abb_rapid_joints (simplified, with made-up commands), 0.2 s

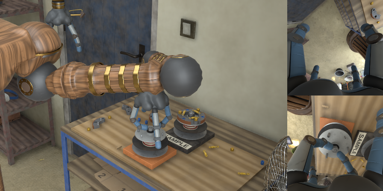R joints 86 102 -100 132 93 -74 94, 467 -428 131, 0 0 -100, 65 -76 0, 23, tips 0 -21 163, 141 0 161, 0 21 162, -136 0 166. L joints 45 101 -79 102 -77 99 -30, 665 187 312, 0 0 -100, 0 -100 0, 195, tips 0 110 179, 110 0 179, 0 -110 179, -110 0 179. Torso joints 297. Camera -689 -1043 900, 79 44 -43, 50 -87 2
T_ROB_R: MoveAbsJ [86.4,102.5,-99.8,132.4,92.5,-74.3,93.8], v10, fine, tool0;
T_ROB_R: g_MoveTo 23.0;
T_ROB_R: Set_thumb [0.0,-21.4,162.7];
T_ROB_R: Set_index [141.1,-0.1,161.4];
T_ROB_R: Set_middle [0.3,21.2,162.4];
T_ROB_R: Set_ring [-136.1,-0.1,166.0];
T_ROB_L: MoveAbsJ [44.5,100.9,-78.7,102.3,-76.9,98.6,-30.1], v10, fine, tool0;
T_ROB_L: g_MoveTo 195.4;
T_ROB_L: Set_thumb [0.0,109.8,178.8];
T_ROB_L: Set_index [109.8,0.0,178.8];
T_ROB_L: Set_middle [0.0,-109.8,178.8];
T_ROB_L: Set_ring [-109.8,0.0,178.8];
Set_torso [296.5];

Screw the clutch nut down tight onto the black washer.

T_ROB_R: MoveAbsJ [86.4,102.4,-99.5,132.5,92.4,-74.6,71.0], v10, fine, tool0;
T_ROB_R: g_MoveTo 22.8;
T_ROB_R: Set_thumb [0.0,-21.2,162.7];
T_ROB_R: Set_index [144.7,-0.1,158.3];
T_ROB_R: Set_middle [0.3,21.4,162.3];
T_ROB_R: Set_ring [-141.7,-0.1,161.4];
T_ROB_L: MoveAbsJ [44.5,101.0,-78.6,102.2,-76.9,98.6,-30.2], v10, fine, tool0;
Set_torso [295.4];
